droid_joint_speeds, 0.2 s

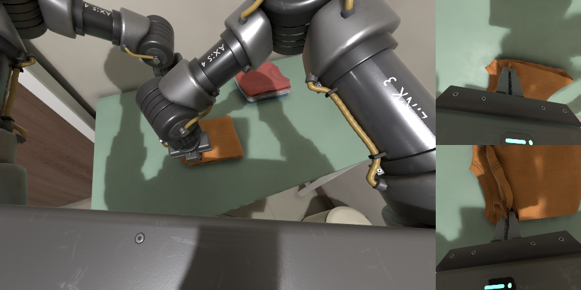R joints 111 -23 -111 108 -65 1 24, 369 90 45, 22 -3 -97, 26 -96 8, 5. L joints 110 18 -125 102 -51 19 9, 500 131 45, -11 -12 -99, 26 -96 9, 3. Torso joints 628. Base. Camera 118 4 528, 51 3 -86, 5 -100 0

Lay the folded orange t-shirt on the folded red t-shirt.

[-0.15, 0.00, 0.09, -0.06, -0.19, -0.07, -0.04, 1.00, -0.02, 0.03, -0.02, 0.01, 0.01, -0.03, -0.02, 1.00, -0.002, 0.000, 0.000, 0.00]
